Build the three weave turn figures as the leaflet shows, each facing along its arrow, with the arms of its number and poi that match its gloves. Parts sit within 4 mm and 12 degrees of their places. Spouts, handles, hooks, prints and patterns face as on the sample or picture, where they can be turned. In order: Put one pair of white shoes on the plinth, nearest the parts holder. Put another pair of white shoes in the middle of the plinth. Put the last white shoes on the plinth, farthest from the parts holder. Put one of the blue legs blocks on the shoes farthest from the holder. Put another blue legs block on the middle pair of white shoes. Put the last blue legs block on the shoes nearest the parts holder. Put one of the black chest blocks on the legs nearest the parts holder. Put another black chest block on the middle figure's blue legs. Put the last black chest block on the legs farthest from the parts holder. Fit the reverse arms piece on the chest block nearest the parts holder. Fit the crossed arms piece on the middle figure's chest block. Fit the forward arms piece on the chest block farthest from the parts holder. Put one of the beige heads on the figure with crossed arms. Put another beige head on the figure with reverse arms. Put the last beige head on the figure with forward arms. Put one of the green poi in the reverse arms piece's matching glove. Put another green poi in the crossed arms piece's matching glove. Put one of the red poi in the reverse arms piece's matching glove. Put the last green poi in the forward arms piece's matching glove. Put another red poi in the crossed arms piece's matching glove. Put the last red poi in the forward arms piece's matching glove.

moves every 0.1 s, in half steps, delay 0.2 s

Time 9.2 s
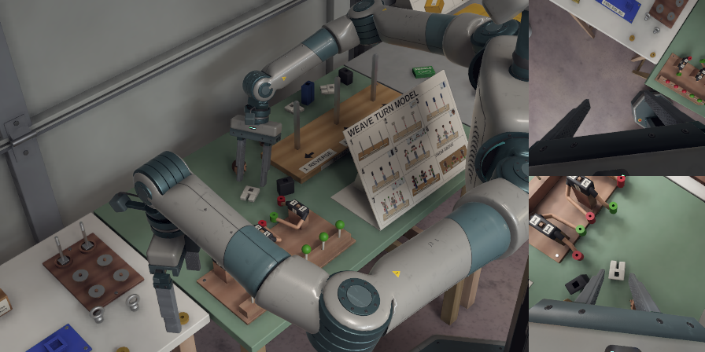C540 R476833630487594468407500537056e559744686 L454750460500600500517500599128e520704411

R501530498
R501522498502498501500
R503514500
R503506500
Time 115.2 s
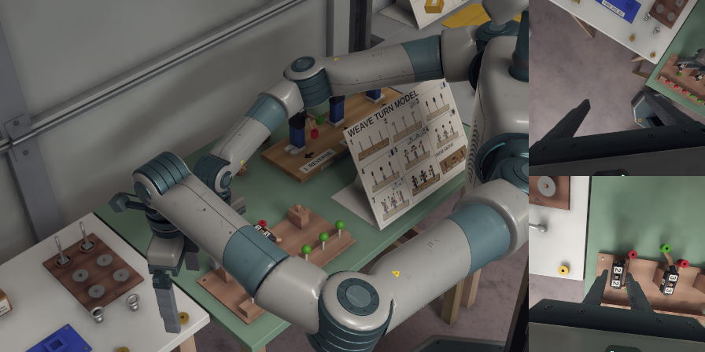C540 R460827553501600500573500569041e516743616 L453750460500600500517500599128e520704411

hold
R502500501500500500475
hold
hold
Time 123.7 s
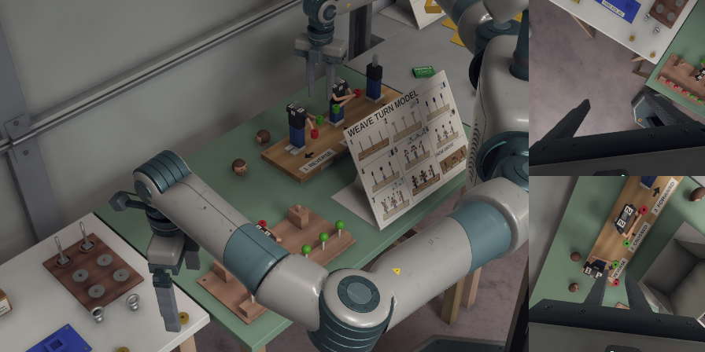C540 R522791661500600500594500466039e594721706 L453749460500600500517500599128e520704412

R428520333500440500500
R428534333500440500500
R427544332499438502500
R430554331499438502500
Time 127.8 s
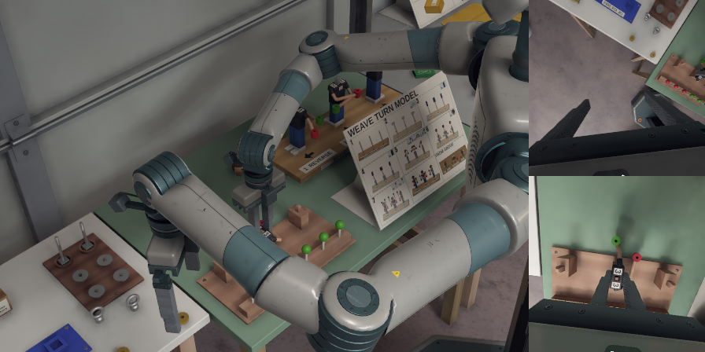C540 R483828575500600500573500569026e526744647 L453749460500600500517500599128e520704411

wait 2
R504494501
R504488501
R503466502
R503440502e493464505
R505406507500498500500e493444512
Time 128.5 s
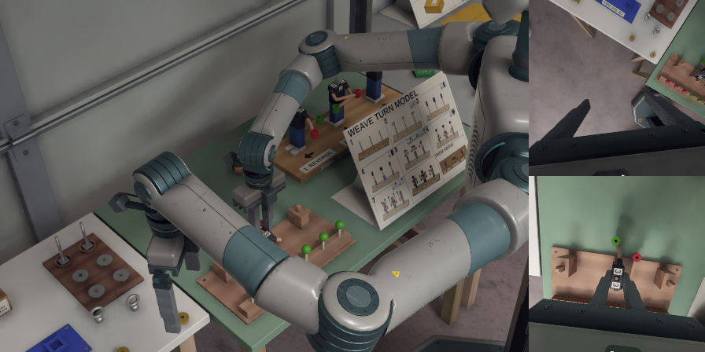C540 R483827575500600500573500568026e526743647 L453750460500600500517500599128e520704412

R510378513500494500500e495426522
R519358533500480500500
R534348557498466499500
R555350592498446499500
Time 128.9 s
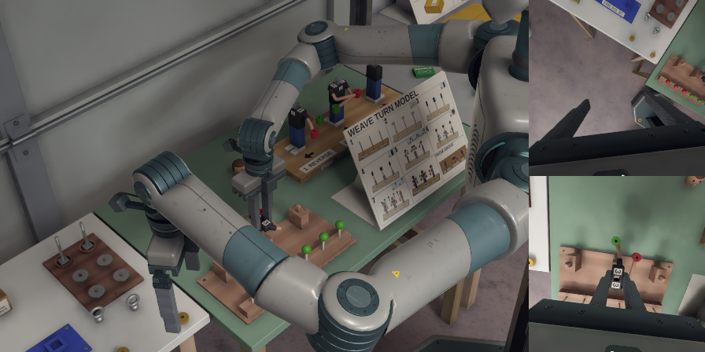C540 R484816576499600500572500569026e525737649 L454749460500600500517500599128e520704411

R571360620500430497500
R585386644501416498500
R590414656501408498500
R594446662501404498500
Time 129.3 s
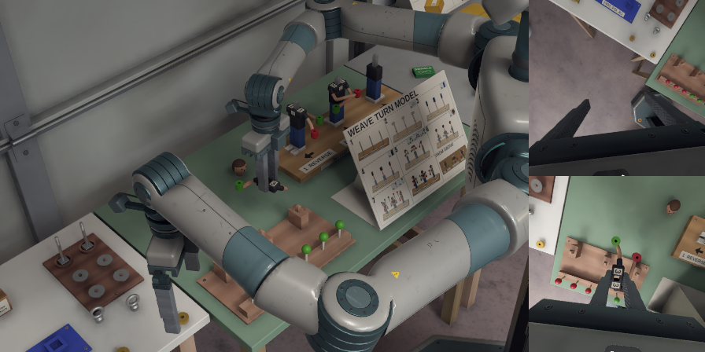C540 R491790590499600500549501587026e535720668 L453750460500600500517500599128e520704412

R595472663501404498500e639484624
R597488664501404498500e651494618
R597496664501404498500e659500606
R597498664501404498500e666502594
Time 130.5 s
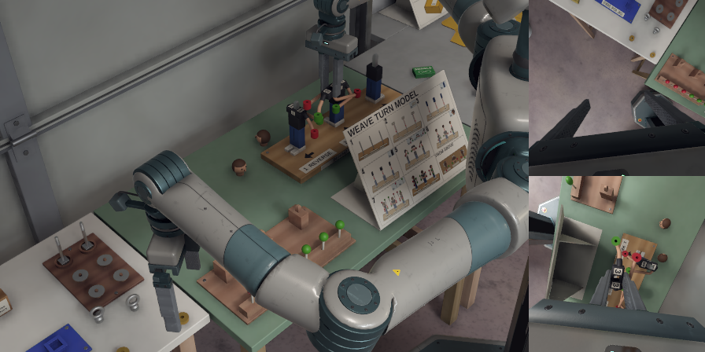C540 R532782662500600499417500556026e605717708 L454749460500600500517500599128e520704412

R595498660503404500500
R594498662503402500500
R592498660503402500500e605498484
R592502658503404500500e592500484
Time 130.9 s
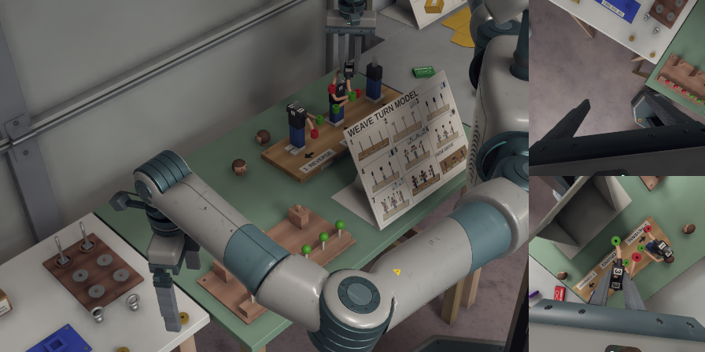C540 R549782691500600500400500501026e635717708 L454749460500600500517500599128e520704412

R586506648503410500500e575502483
R577518628503422500500e557502486
R561532603503436500500e536504493
R542544569503456500500
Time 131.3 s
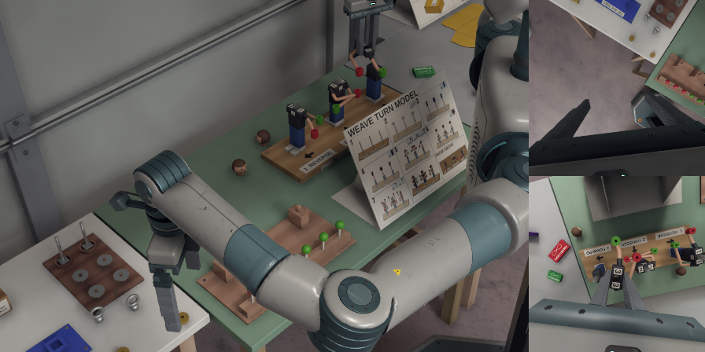C540 R562783715499600500412499453026e649717705 L454749461500600500517500599128e520704412

R523546542503472500500
R511536519
R505524507
hold
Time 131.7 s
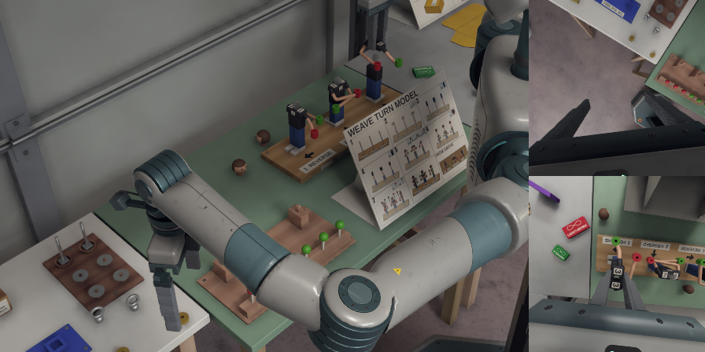C540 R569788726499600500425500434026e651717704 L454749461500600500517500599128e520704412

hold
hold
hold
hold
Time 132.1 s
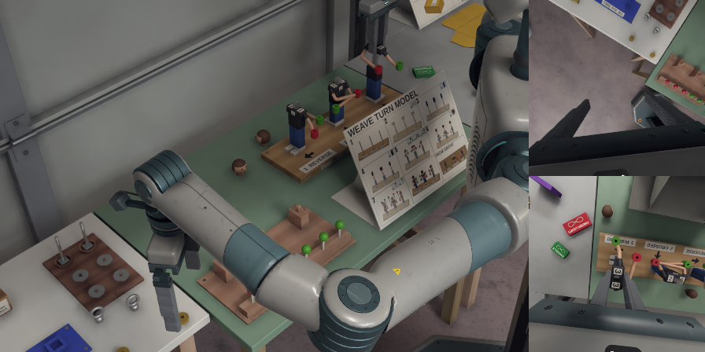C540 R569792727499600501427500432026e651717704 L454749461500600500517500599128e520704412

R502498497
R502498494
R501498493
hold
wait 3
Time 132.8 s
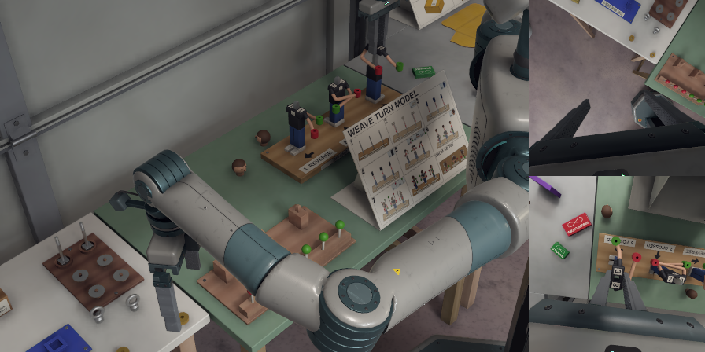C540 R569792727499600501427500432026e652717704 L454749461500600500517500599128e520704412

R501506498
R500514500
R500524500
R501530498
R501538498
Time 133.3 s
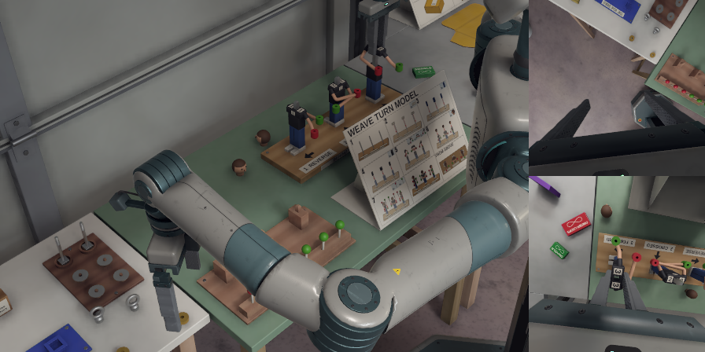C540 R569793727499600501427500432026e651717704 L454749461500600500517500599128e520704412

R501544498499500502500
R502544497
R502536497
R502524497
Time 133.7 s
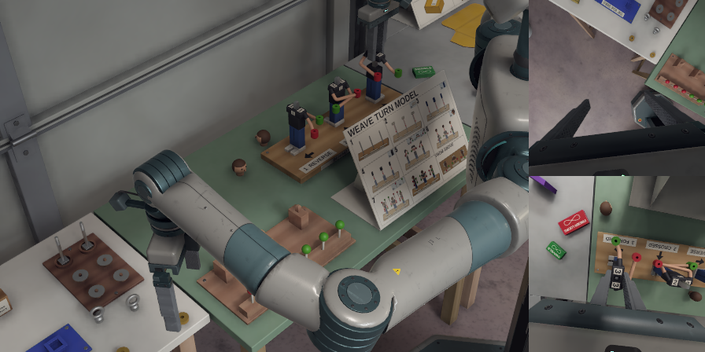C540 R569798727499600501427500432026e650717704 L454749461500600500517500599128e520704412

R502516497500500500512
hold
hold
hold
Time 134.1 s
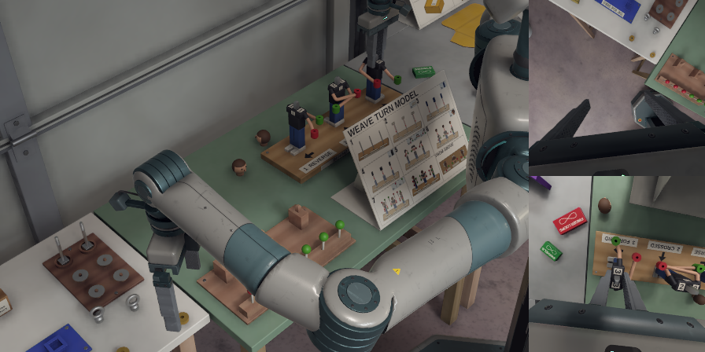C540 R569804727499600500427499432026e650717704 L454749461500600500517500599128e520704412

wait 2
R501488498
R501476498
R502448497
R505426497
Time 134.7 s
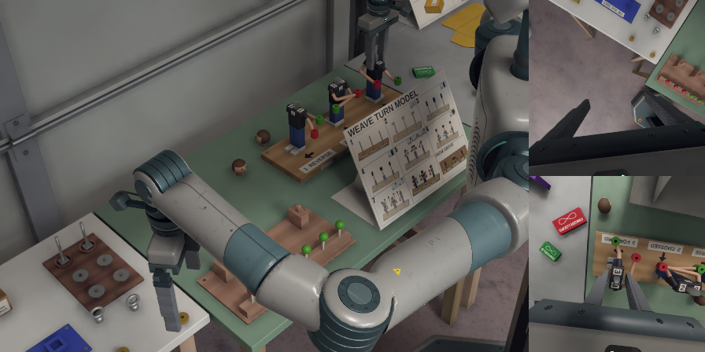C540 R569804727499600500427499432038e650717704 L454749461500600500517500599128e520704412

R515420491e518502497
R531430484501498498500e530504491
R559466471498496499500
R588504457498494499519
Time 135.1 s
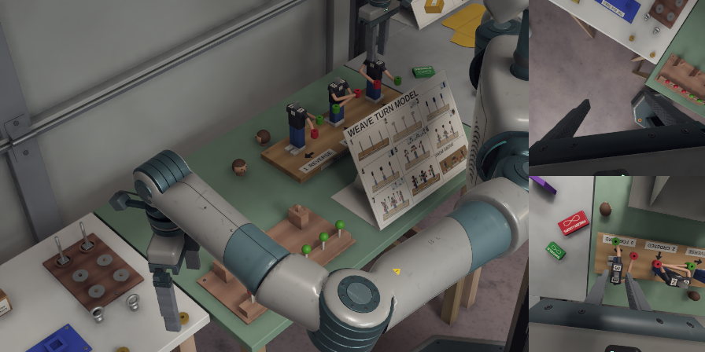C540 R569795726499600500427499432038e652716704 L454749461500600500517500599128e520704412

R617548443498494499500e603498457
R636578432500494500500e613496444
R644600425500494500500e617496437
R641612426500494500500e604496437
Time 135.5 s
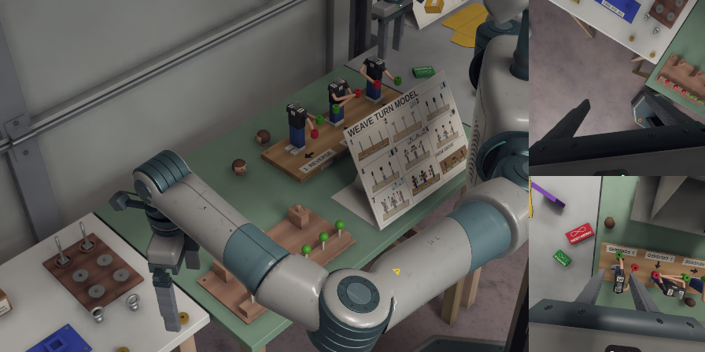C540 R583795720500600500429500430057e668716697 L454749461500600500517500599128e520704412

R624614435498494499500e580498448
R599612446498494499500e556504462
R567596464
R543580478
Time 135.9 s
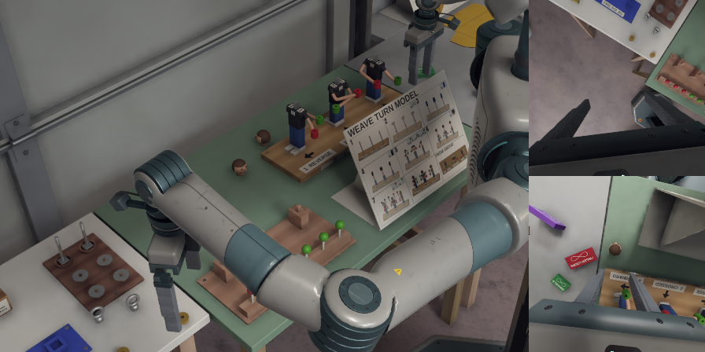C540 R602810710500600501431500428057e680716690 L454749460500600500517500599128e520704412

R522554489
R512532494
hold
hold
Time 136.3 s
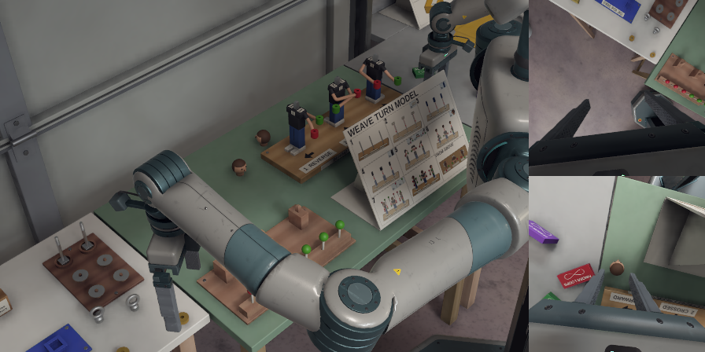C540 R610824706500600500432500426057e683717687 L454749460500600500517500599128e520704412

hold
hold
R501510498500498500500
R501524498
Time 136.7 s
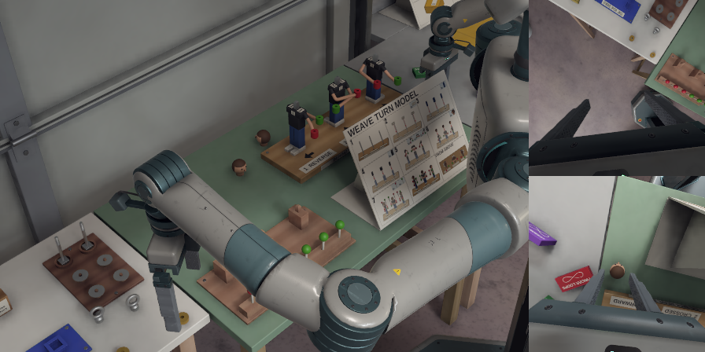C540 R611826706500600500432500426057e683717688 L454749460500600500517500599128e520704412

R501538498500496500500e487514510 Le500500500
R502544497
R501544498
R501542498
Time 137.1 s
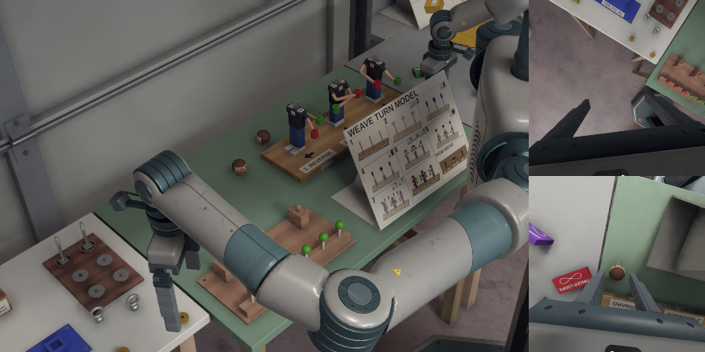C540 R611830706500600500433500426057e682717689 L454749460500600500517500599128e520704412

R501534498
R501524498
hold
hold
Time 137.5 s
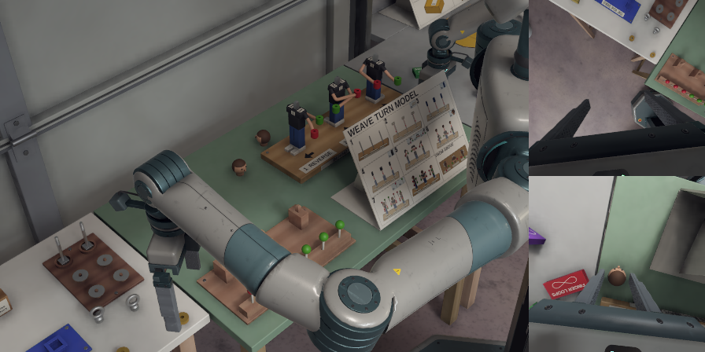C540 R611836705500600500434500425057e679719691 L454749460500600500517500599128e520704412

R501500498
R501500498500500503474
hold
hold
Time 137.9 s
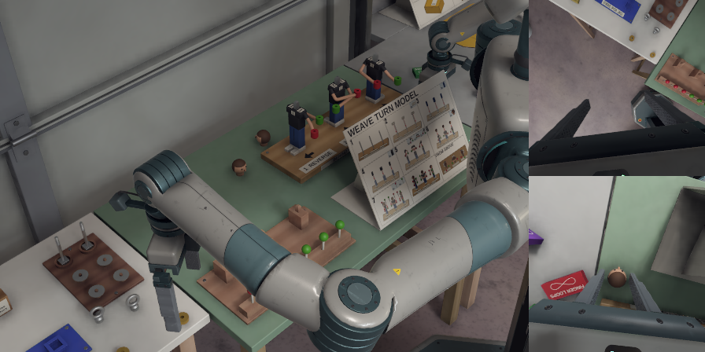C540 R611838705500600500434500425057e678720691 L454749460500600500517500599128e520704412

R501498498500500500500
hold
hold
R501498498500500500490
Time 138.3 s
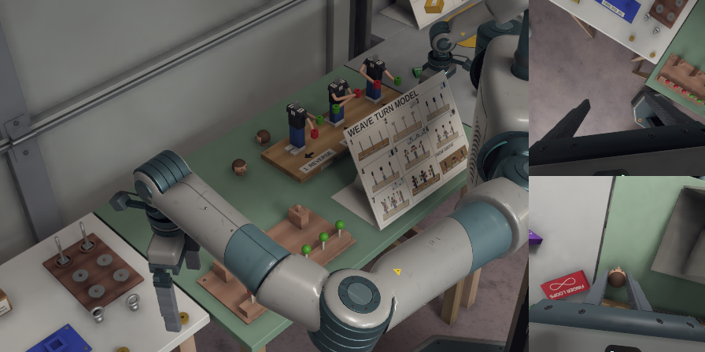C540 R611838705499600500434500425039e678720691 L454749460500600500517500599128e520704412

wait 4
R501494498
R500488500500502500500
R494470498500512500500e511502493
R483448496500526500500e511500493
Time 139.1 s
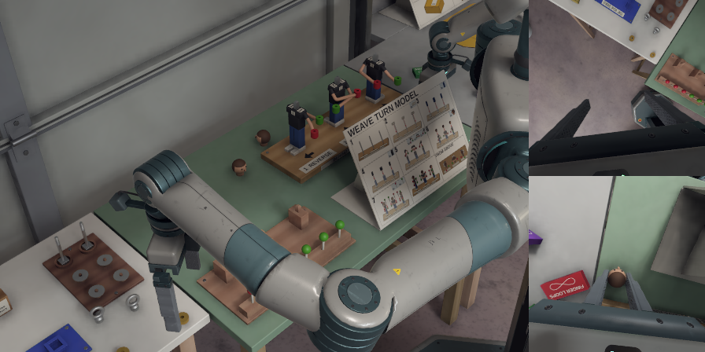C540 R611837705500600500434500425039e678720691 L454749460500600500517500599128e520704412

R461420494500550500500e509502495
R441396494500576500500e495502503
R419376492500602500500e479506514
R406366489500620500500e460510524
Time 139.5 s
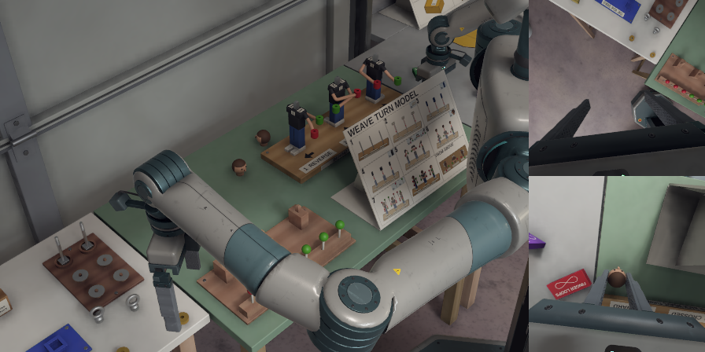C540 R607829705499600500422500437039e680720690 L454749460500600500517500599128e520704412

R398360487500630500500e448510533
R395360488500636500500e432508540
R392364488499638502500e418506545
R392374488497640500500e405498549
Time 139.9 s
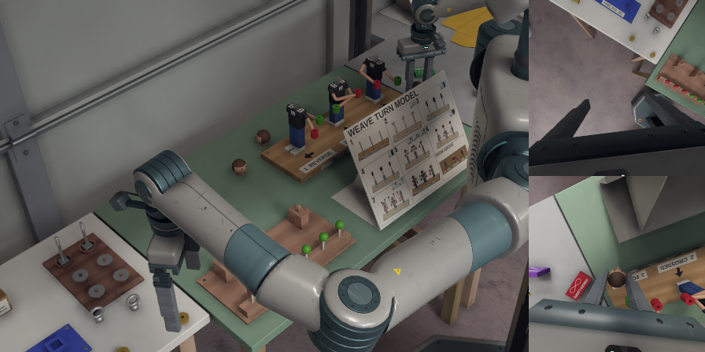C540 R595812704500600500401500486039e676721692 L454749460500600500517500599128e520704412

R392394488499640502500e396496547
R390418487499640502500e391490546
R390446487500640500500e387488543
R392470488500640500500e386486537
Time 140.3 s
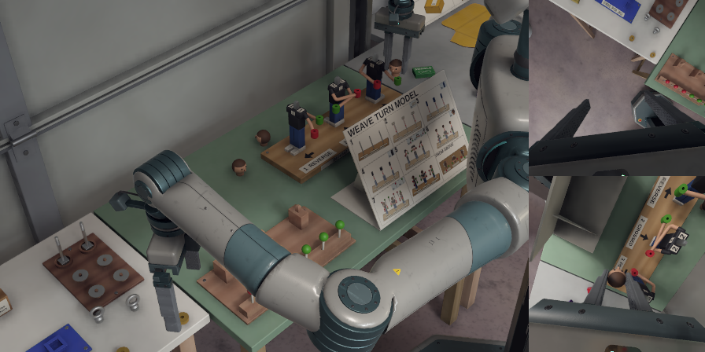C540 R576790702500600500424500565039e659721701 L454749460500600500517500599128e520704412

R392484488500640500500
R392492488502638501500
R395496488500636503500
R400498487500630503500
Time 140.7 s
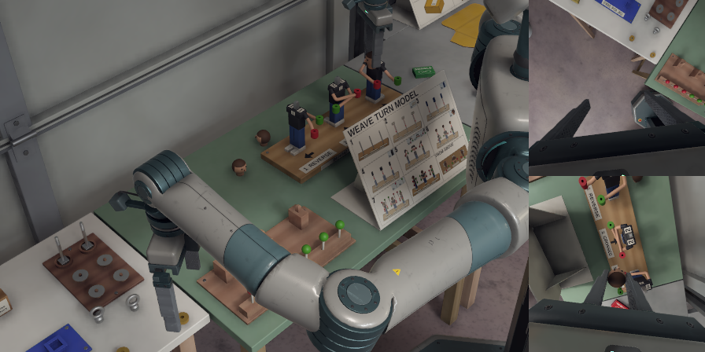C540 R559785701500600500489500599039e641719706 L454749460500600500517500599128e520704412

R413498490500612503500
R431500491502592501500
R454506494500562500500
R474512494500538500500
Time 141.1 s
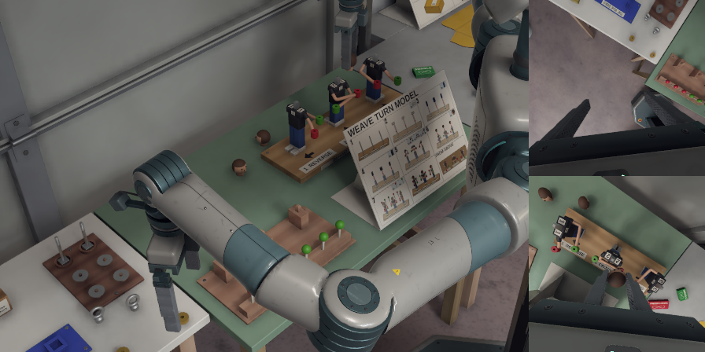C540 R545785699500600500548500588039e630717708 L454749460500600500517500599128e520704412

R488514496
R497512498502508501500
hold
hold
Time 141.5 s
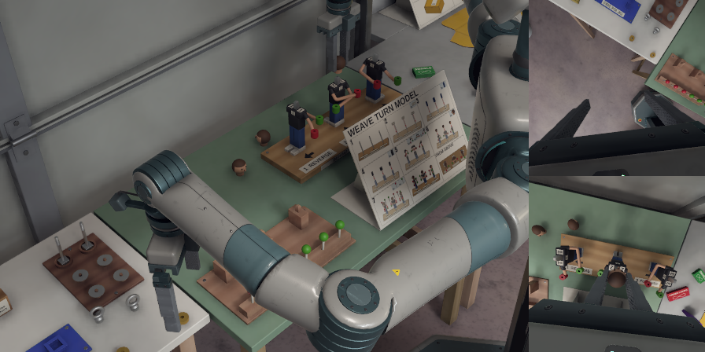C540 R538787699500600500570500571039e623717709 L454749460500600500517500599128e520704412

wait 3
R503498500
hold
R504498501
hold
R503498500
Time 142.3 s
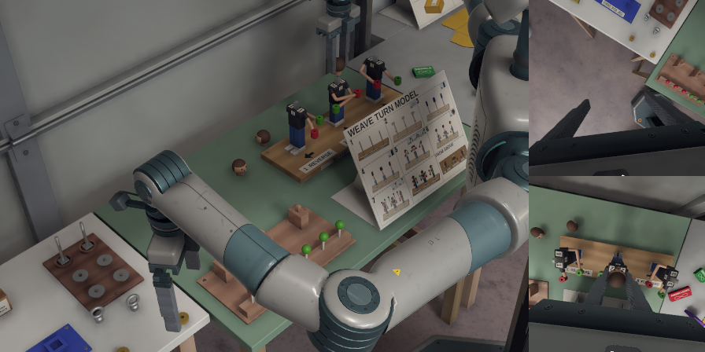C540 R538788699500600500571500571039e623717709 L454749460500600500517500599128e520704412

hold
hold
R501506498498502499500
R501516498
R501526498
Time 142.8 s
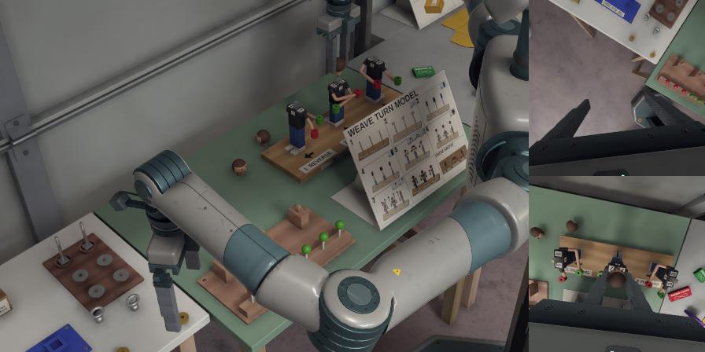C540 R538788699500600500571500571039e623717709 L454749460500600500517500599128e520704412

R501532498
R500532500
R501530498
R501524498
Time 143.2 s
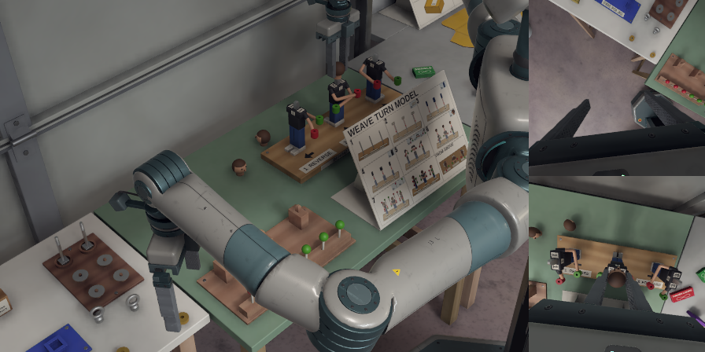C540 R538793699500600500571500570039e623718709 L454749460500600500517500599128e520704412

R501516498500500503514
R501508498
hold
R501500498500500500500
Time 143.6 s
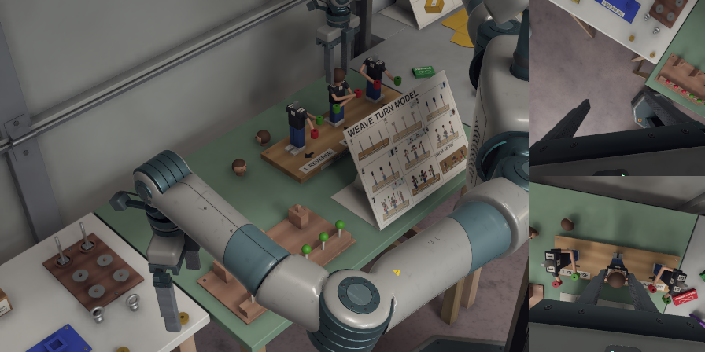C540 R538796699500600500571500570053e623718709 L454749460500600500517500599128e520704412

hold
hold
hold
R503488500
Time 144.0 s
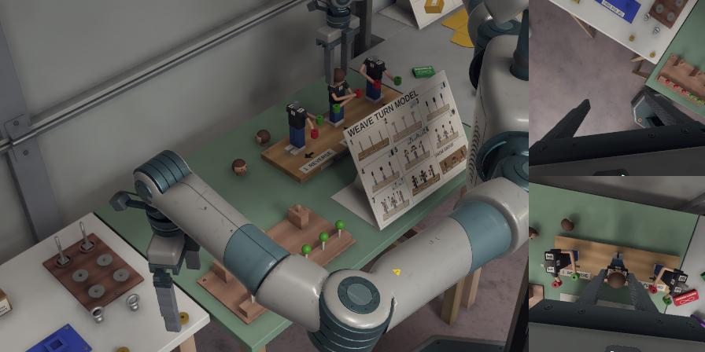C540 R538797699500600500571500570053e622718709 L454749460500600500517500599128e520704412

R504476498
R502450497
R500428497500498500500
R489420491500488500500
R477430481500474500500
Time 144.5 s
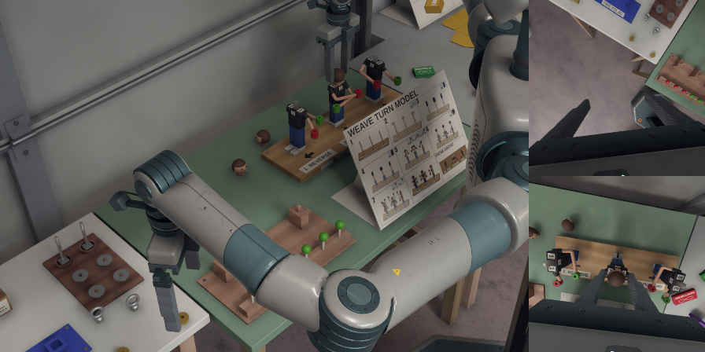C540 R538793699500600500571500570053e623718709 L454749461500600500517500599128e520704412

R450454463500450500500e436484500 Le496500505
R424474447500426500505
R397488431500402500500
R378496418500386500500
